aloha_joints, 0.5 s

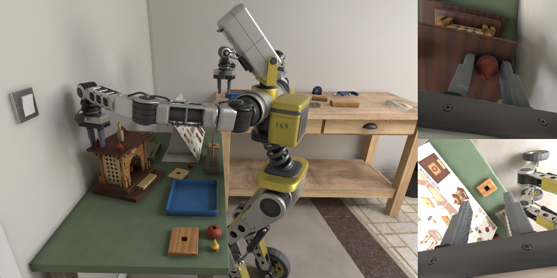R joints 143 62 -123 111 -63 96 127, 370 -294 308, 0 0 -100, -99 -12 0, 42. L joints 100 45 -96 51 -85 95 -73, 558 407 217, 0 0 -100, 98 19 0, 34. Torso joints 366. Base. Camera -297 997 633, 47 -79 -39, -86 -51 0
[1.750, 0.782, -1.683, 0.889, -1.478, 1.665, -1.275, 0.31, 2.492, 1.082, -2.147, 1.938, -1.106, 1.684, 2.210, 0.39, 0.366, 0.000, 0.000, 0.000]

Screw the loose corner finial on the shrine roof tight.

[1.742, 0.788, -1.666, 0.904, -1.497, 1.667, -1.154, 0.19, 2.492, 1.082, -2.146, 1.938, -1.106, 1.684, 2.209, 0.39, 0.366, 0.000, 0.000, 0.000]
